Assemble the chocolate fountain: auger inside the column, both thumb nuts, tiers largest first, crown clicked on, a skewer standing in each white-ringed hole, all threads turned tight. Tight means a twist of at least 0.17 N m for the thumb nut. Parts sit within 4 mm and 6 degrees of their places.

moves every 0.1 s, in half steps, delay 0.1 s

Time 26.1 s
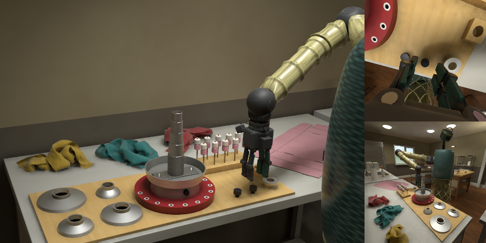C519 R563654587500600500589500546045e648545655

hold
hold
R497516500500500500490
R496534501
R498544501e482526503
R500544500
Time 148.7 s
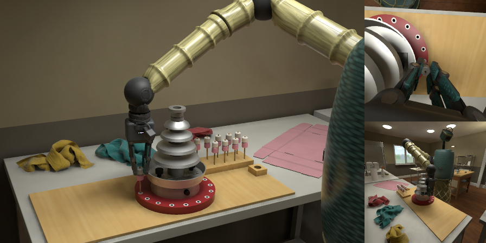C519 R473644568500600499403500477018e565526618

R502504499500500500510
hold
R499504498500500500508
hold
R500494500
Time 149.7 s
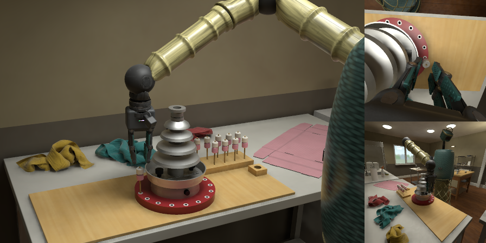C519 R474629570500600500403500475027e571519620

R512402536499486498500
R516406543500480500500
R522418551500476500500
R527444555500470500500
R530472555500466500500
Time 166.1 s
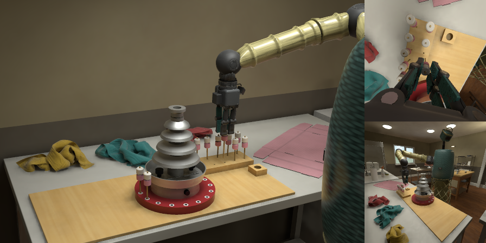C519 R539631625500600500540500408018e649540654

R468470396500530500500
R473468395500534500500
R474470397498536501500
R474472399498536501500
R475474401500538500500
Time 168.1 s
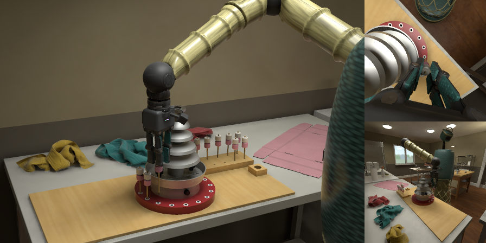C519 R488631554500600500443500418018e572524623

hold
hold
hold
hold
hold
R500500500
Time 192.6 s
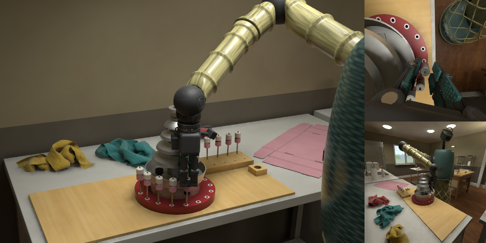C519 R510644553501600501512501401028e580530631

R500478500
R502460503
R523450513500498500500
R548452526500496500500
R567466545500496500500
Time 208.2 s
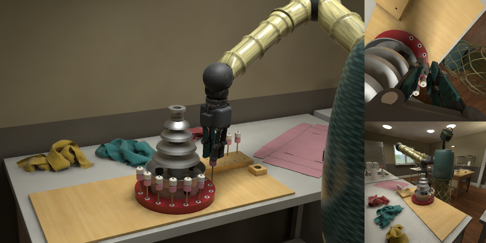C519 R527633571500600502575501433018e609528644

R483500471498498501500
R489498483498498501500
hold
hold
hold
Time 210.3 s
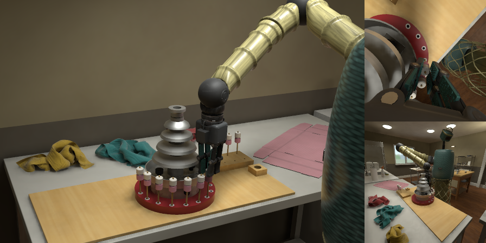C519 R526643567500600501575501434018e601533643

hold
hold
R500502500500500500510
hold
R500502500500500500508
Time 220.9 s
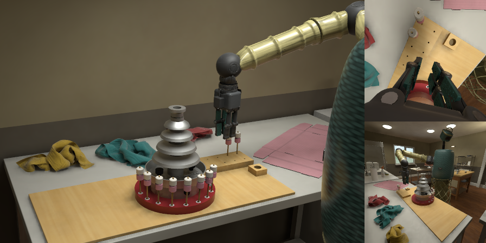C519 R543635633501600500558500419027e656542654

R518502577503520500500
R516502561502516499500
R510500543500510500500
R505498526
R503498510503502500500
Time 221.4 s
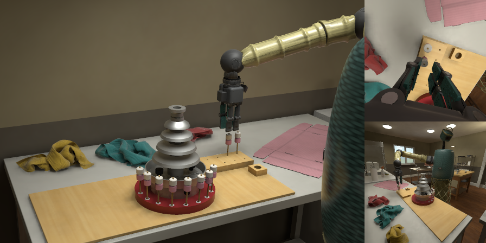C519 R547636649500600500547500412027e662545654

hold
R499500498
hold
hold
R499512498499500498500
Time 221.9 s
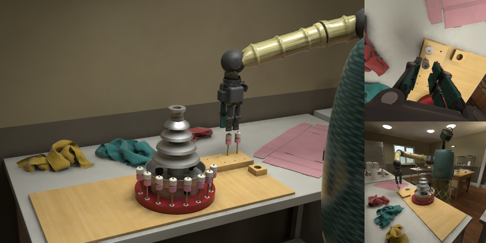C519 R547636649500600501547501412027e663545654

R500524497499498498500
R500532497
R502532499
R500524500
R499516498
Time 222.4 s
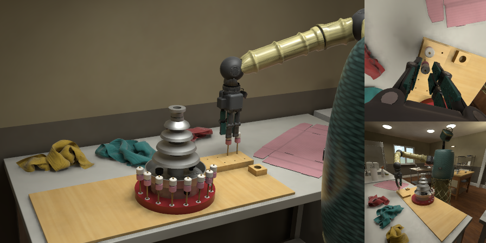C519 R547644650501600500547500412027e660546655

hold
hold
R500498497500500500489
hold
hold
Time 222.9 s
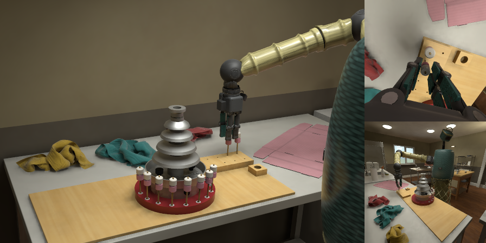C519 R547645649501600500547500412019e660547655

hold
R500500500
R498500501500500500496
R498496501
R497472500
R498448497
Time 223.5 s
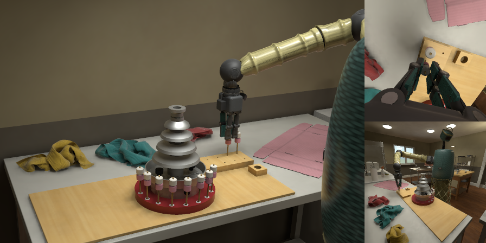C519 R547642650501600500547499412018e660546655

R496446488500498500500
R492462473500492500500
R481480449500480500500
R475492428500472500500e470488500
R476496423500466500500e466492501
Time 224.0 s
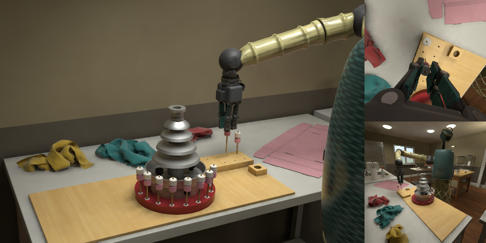C519 R544634639501600500559500419018e658542654

R477496427498464501500e466492501
R479496433498464501500e467490500
R483500438498464501500
R482498441497464500500
R481496442499464498500
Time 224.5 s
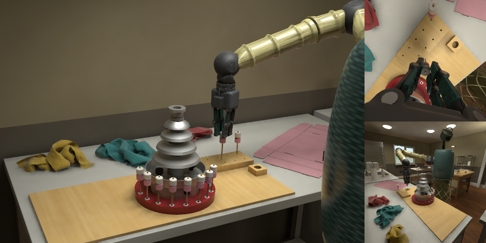C519 R539633621500600500583500444018e648539654

R481498442500464500500
R481498439498462501500
R481498439498464501500
R481498436498464501500
R480498435500464500500
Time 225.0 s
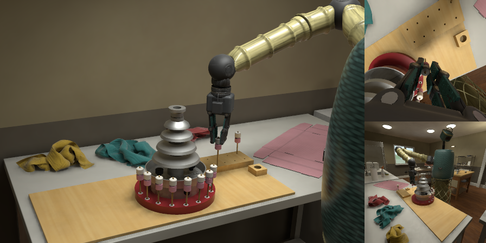C519 R534633604500600500597500476018e636535652

R479498433500468500500e451494495
R479498436498472501500
R482498443498478501500
R488498458498486501500
R491498472500490500500
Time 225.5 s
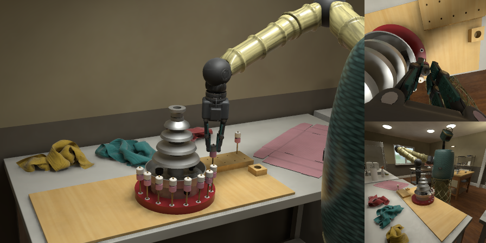C519 R529633589500600500600500500018e624533650

R496498485
hold
hold
hold
hold
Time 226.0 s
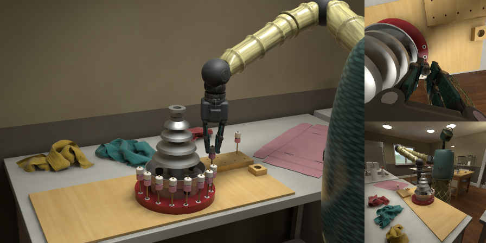C519 R529632587500600500600500502018e622533649

R499506498501500502500
R498512497504500502500
R498516497
R499518498
R500518500
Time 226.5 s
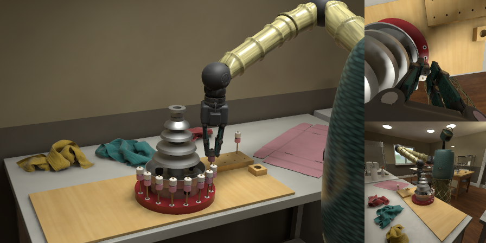C519 R528636587500600502600500502018e620534649

R500516500
R500512500
R500510500
hold
R502502499
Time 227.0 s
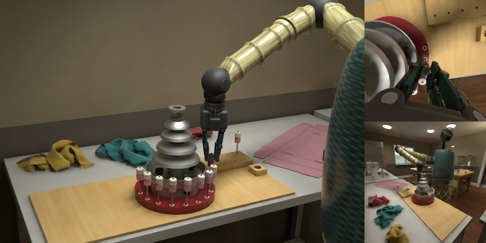C519 R528639587499600502600501502018e619535650

hold
hold
R501506502
R502514503
R502516503
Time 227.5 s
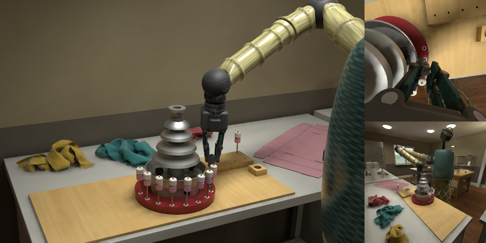C519 R529641587499600502600501502018e619536650

R502514503
R501508502
R500504500
hold
R499500498503500500510
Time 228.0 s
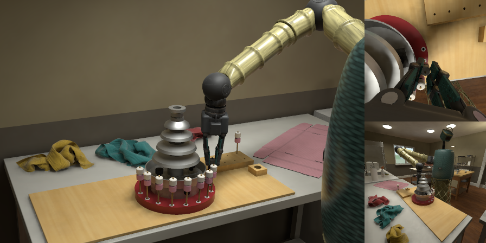C519 R529643588499600502600501502018e619537650

hold
R500500500500500500508
hold
R500496500
R499478498
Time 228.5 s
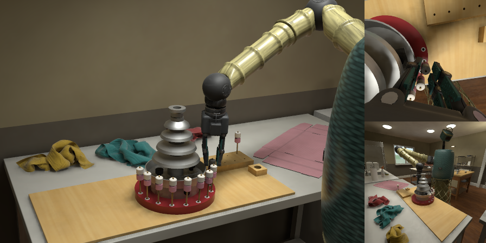C519 R529643588499600502600501502026e619537650

R501460502500502500500
R511458524500508500500
R524466552500518500500e563504510
R532482571500526500500
R534496577499532498500
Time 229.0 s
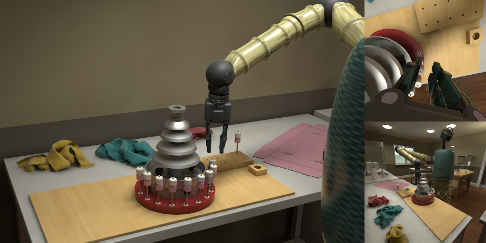C519 R533634598499600502599501490026e632535652

R530502573499534498500
R527502565502536499500
R526502561502536499500
R526502558500534500500
R526504558500534500500
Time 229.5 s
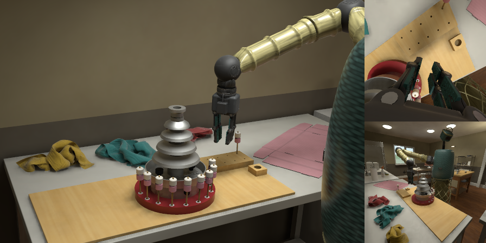C519 R541635617500600501591501457026e649539654

R525502559500536500500
R524502557500536497500
R526502558500534497500
R526500561500534500500e546524500
R527502562501534502500
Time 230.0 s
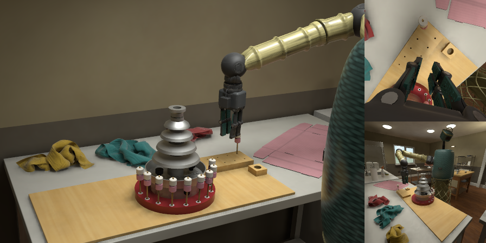C519 R548635633500600500571500430026e661544654

R528504567500534500500
R528502567500532500500
R526500561502526499500
R524500552502520499500
R516502538502512499500
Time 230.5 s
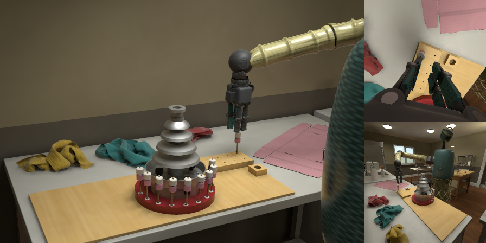C519 R555636651500600499550499413026e672548653

R508502524500506500500
R503500510
R501498502503502500500
hold
R498498497500500500500
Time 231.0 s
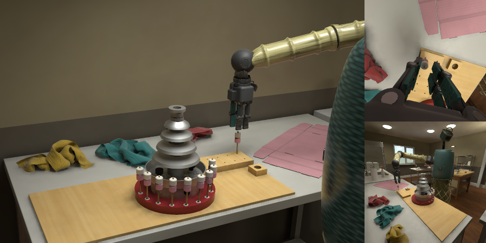C519 R556636655500600500547500412026e673549653

hold
hold
R500512500
R498524501
R497530500
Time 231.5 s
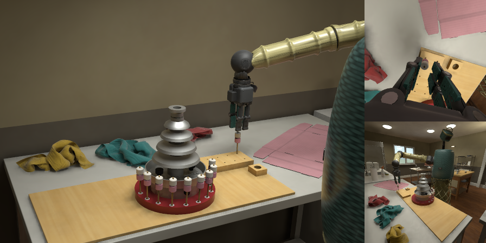C519 R556639655500600500547500412026e672549653

R499532498
R500524500
R502516499
hold
hold
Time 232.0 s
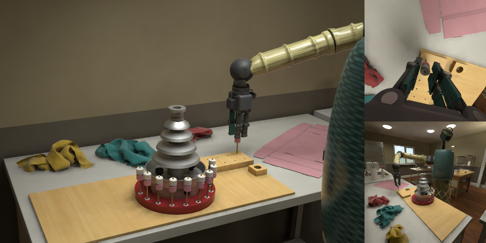C519 R556645655500600500547500412026e671550654

hold
R499500498500500500489
hold
hold
R500498500
R502498499
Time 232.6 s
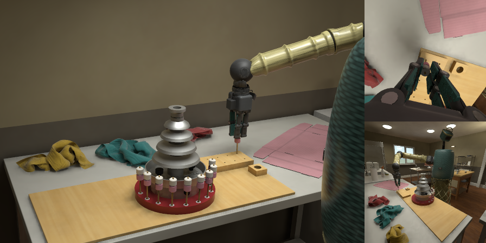C519 R556645655500600500547500412018e670550654

R502498496502500499496
R502484496
R500458497
R496446491500496500500
R491454482500492500500
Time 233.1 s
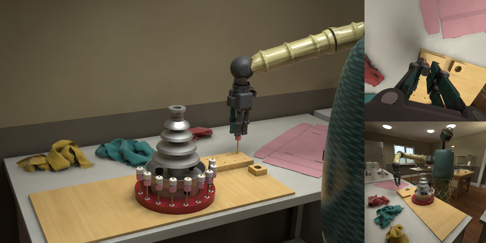C519 R556639654500600500547500412018e672548653

R482472466499484498500
R470486450500474500500
R465494441500466500500e461492505
R466496443500462500500e461494505
R471498449498462501500e464488502
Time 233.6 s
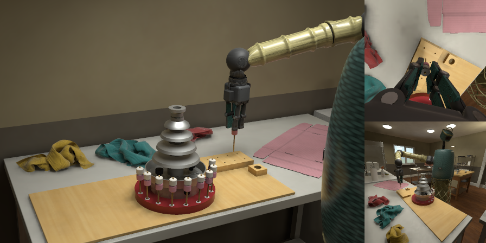C519 R550634643501600501566500425018e664545654

R474496452498462501500e466486501
R475496454498462501500
R476498455500462500500
R474498457500462500500
R474498457498464501500
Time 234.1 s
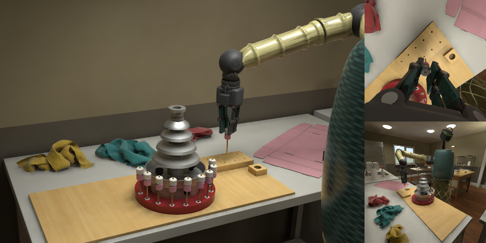C519 R543633630500600501589500454018e654541654

R476498458498464501500
R478498459500462500500
R477498457500462500500
R476498455500462500500
R473496455498462501500
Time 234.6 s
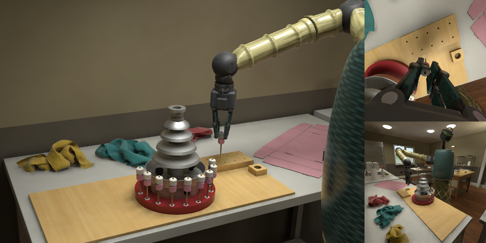C519 R537633618500600501599500488018e644538653

R472496453498462501500
R472498451500464500500e459496499
R471498449500464500500
R471498449498466501500
R475498454498472501500
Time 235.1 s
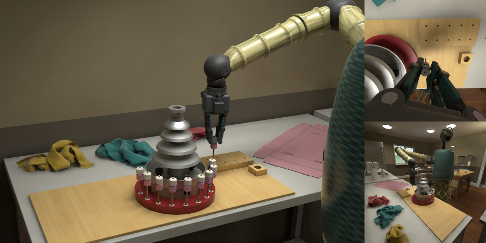C519 R529632605500600500597500524018e631536652

R478498461500480500500
R483498471500486500500
R490500480
R496500491498498501500
hold
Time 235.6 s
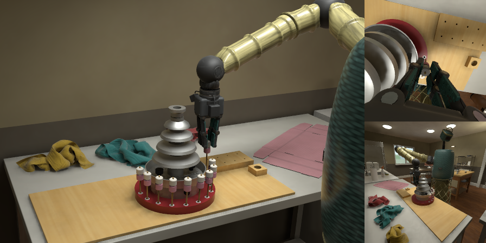C519 R525632597500600500593500537018e625535651

hold
hold
R500508497503500500500
R500516497
R499520498501500502500
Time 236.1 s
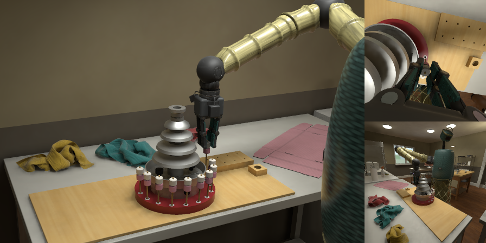C519 R525634597499600501593500537018e624535651

R499520498
R502520499
R502516499
R499512498
R499510498
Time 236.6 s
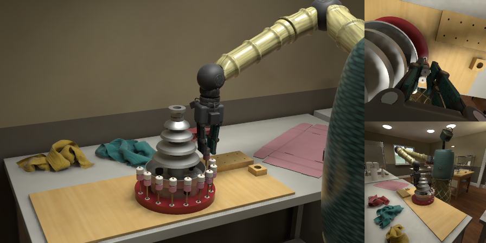C519 R525639597499600501593501537018e623537651

R500506500
hold
hold
hold
hold
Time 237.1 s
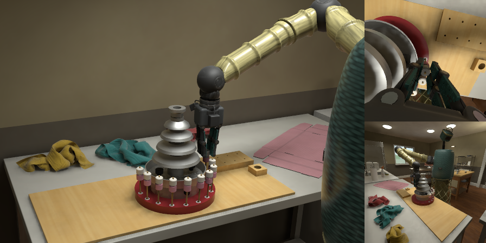C519 R524640597498600501593501537018e623538651

R501506502
R501514504502500499500
R501516504
R500514503
R501510502503500500500
R500506500
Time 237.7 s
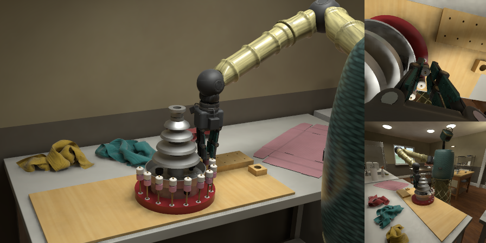C519 R525643598499600501593501537018e622539651

hold
R499500498500498500510
hold
R502500499502500499507
hold
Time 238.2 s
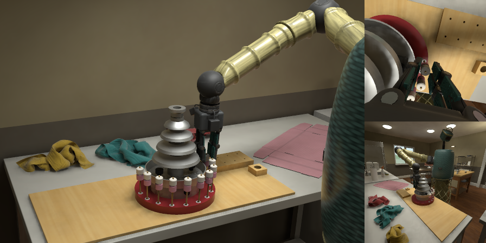C519 R525644598498600502592501538028e622539651

R499496498500500500500
R499476498
R501454494e514486499
R505436476
R506426455500498500500
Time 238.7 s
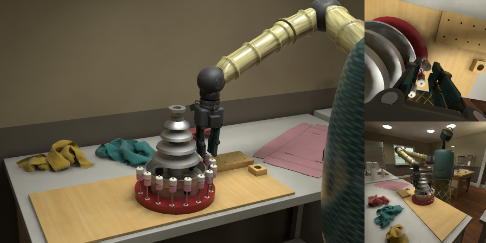C519 R525637597499600502593501538027e624535651

R503424435499496498500
R501426422499494498500
R494428419499492498500
R488432421499492498500
R477432424499492498500
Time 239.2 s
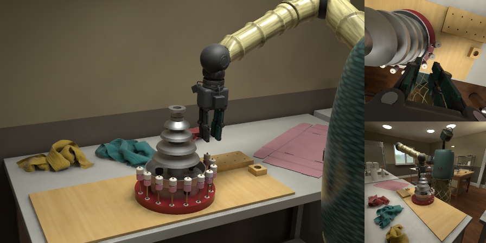C519 R525617578499600502590500543027e617523645

R472436431499494498540e450464470
R471446442499496498540
R476458455499496498540
R481472469499498498540
R487482480499498498540
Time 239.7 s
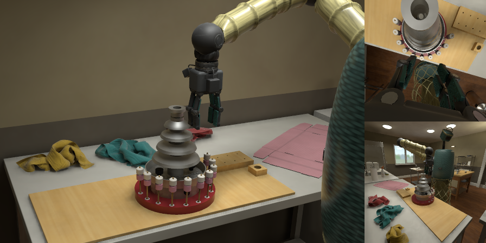C519 R519602562500600501588499547075e606514637

R493490490498500501531
hold
R500500500500500500500
R500500500
R501502502
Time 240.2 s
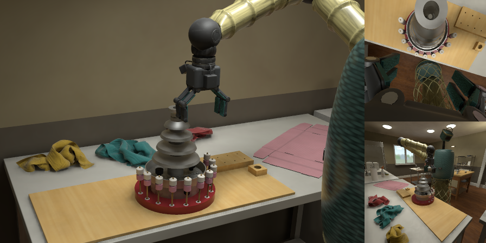C519 R518600560500600501588499547112e605514637

R508512511
R517524525500498500460
R526540543500498500460
R529552558500498500460
R530560565500496500460
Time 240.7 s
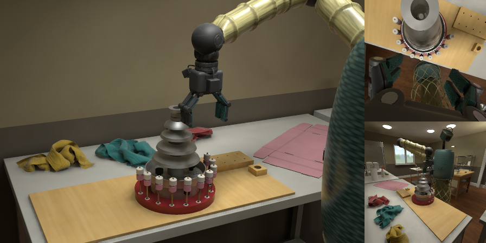C519 R522607567501600501588499548078e612519642

R524562567500494500460
R518564569500494500471
R512564572500496500500
R506558571500496500500
R501554564500496500500e526542518
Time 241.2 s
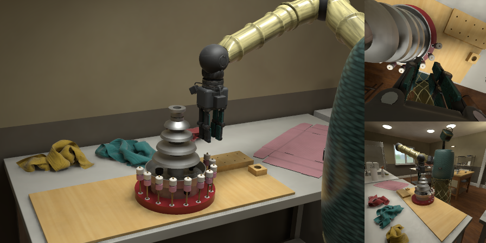C519 R527625587501600500585500552028e624531649

R497546552
R496538541503498500500
R495524529
R496514518
R498506507
